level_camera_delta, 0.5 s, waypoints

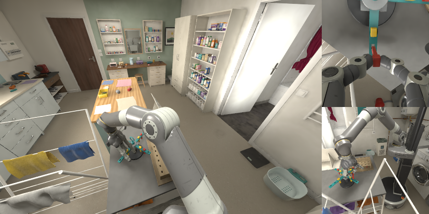R -281 692 442, 8 100 -2, 88 -8 -47, 7, tips 0 -15 175, 30 94 176, 0 15 178, -30 102 174. Base. Camera 1739, 0 58 81, 100 0 0

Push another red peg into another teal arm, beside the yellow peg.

R498512502499497497493t500528485i500500500m500455472r500506496 B500500500
